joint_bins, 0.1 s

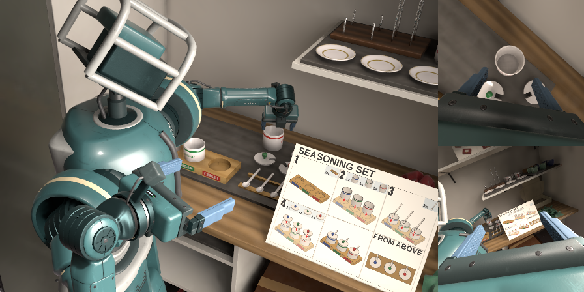R joints 49 48 31 132 -62 89 19, 278 -225 569, 45 88 -15, 88 -47 -11, 110. L joints -25 64 32 82 -145 87 85, 261 740 125, -12 51 -85, 97 26 1, 87. Torso joints 502. Base. Camera 476 -875 1089, -21 81 -55, 96 28 4

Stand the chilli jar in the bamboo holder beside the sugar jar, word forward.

129 129 127 127 128 128 128 255 138 136 112 117 136 129 140 201 127 128 128 128
